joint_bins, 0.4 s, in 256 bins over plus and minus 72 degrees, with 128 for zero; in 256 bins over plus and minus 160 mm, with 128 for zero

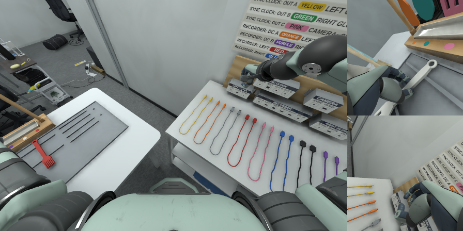R joints 148 55 52 112 64 6 -33, 532 -297 286, 17 -2 -99, 98 -8 17, 7, tips 15 25 90, 15 53 92, 6 36 62, -8 34 56. L joints 112 56 -40 59 17 -28 66, 191 797 23, 4 7 -100, 71 -70 -2, 10, tips 13 -29 104, 20 -52 105, 5 -52 105, -8 -34 50. Torso joints 646. Base. Head 0 55. Camera 125 1 619, 57 0 -82, 0 -100 0

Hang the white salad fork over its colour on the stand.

128 128 128 128 128 128 128 22 128 128 128 128 128 128 128 128 128 128 128 128 143 124 117 134 129 126 124 0 127 136 131 129 124 130 128 125 130 128 127 127 128 128 128 128 128 128
